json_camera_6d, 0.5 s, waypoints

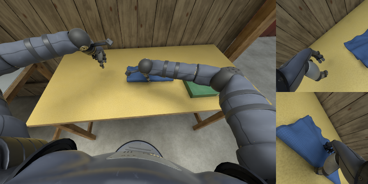R 74 -108 673, 31 50 81, -8 -84 54, 65, tips 16 6 124, 21 86 125, 4 86 125, -13 85 122, -27 82 109. L -210 -172 578, 0 56 83, 8 82 -56, 34, tips 15 -22 124, 23 -72 125, 6 -71 125, -10 -40 66, -22 -39 60. Base. Camera 1314, 0 -56 -83
{"right": {"position": [0.074, -0.108, 0.673], "rotation": [-0.948, 0.229, 0.219, -0.077, -0.837, 0.541], "gripper": 0.065, "thumb": [0.016, 0.006, 0.124], "index": [0.021, 0.086, 0.125], "middle": [0.004, 0.086, 0.125], "ring": [-0.013, 0.085, 0.122], "little": [-0.027, 0.082, 0.109]}, "left": {"position": [-0.210, -0.172, 0.578], "rotation": [0.997, -0.065, 0.045, 0.079, 0.824, -0.561], "gripper": 0.034, "thumb": [0.015, -0.022, 0.124], "index": [0.023, -0.072, 0.125], "middle": [0.006, -0.071, 0.125], "ring": [-0.010, -0.040, 0.066], "little": [-0.022, -0.039, 0.060]}, "base": [0.000, 0.000, 0.000]}

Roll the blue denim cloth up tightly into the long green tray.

{"right": {"position": [0.074, -0.142, 0.623], "rotation": [-0.949, 0.228, 0.220, -0.077, -0.839, 0.538], "gripper": 0.050, "thumb": [0.016, 0.032, 0.121], "index": [0.021, 0.072, 0.124], "middle": [0.005, 0.080, 0.125], "ring": [-0.013, 0.081, 0.122], "little": [-0.027, 0.082, 0.109]}, "left": {"position": [-0.210, -0.172, 0.578], "rotation": [0.997, -0.065, 0.045, 0.079, 0.824, -0.560], "gripper": 0.034, "thumb": [0.015, -0.022, 0.124], "index": [0.023, -0.071, 0.125], "middle": [0.006, -0.072, 0.125], "ring": [-0.010, -0.040, 0.066], "little": [-0.021, -0.039, 0.060]}, "base": [0.000, 0.000, 0.000]}
